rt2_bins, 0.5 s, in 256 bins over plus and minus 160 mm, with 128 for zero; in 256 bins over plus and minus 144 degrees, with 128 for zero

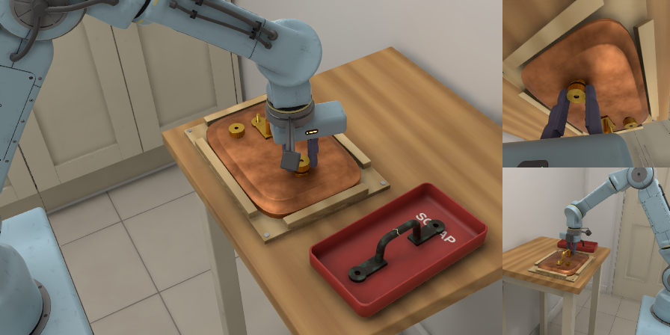R 543 -85 47, 0 0 -100, -96 29 0, 24. Camera 198 -744 709, 29 69 -67, 89 -45 -8

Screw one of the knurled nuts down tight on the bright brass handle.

0 137 133 128 128 128 75 201
